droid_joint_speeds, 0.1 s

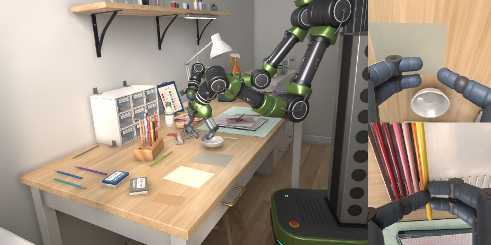R joints -7 31 76 36 -87 122, 661 -81 777, -2 1 -100, -35 -94 0, 0, tips 0 -9 128, 12 7 130, -12 6 131. L joints 31 19 102 30 -93 138, 553 440 817, 0 0 -100, 94 -34 0, 17, tips 0 18 129, 12 -16 131, -12 -16 131. Torso joints 499. Base. Camera 402 1458 1188, 19 -94 -28, -98 -18 -6

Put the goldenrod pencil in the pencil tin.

[0.02, 0.01, -0.03, 0.02, -0.01, -0.01, 1.00, 0.000, 0.000, 0.000, 0.000, 0.000, 0.000, 0.000, 0.000, 0.000, 0.00, 0.00, 0.00, 0.00, 0.00, 0.00, 0.87, 0.000, 0.000, 0.000, 0.000, 0.000, 0.000, 0.000, 0.000, 0.000, 0.000, 0.000, 0.000, 0.00]
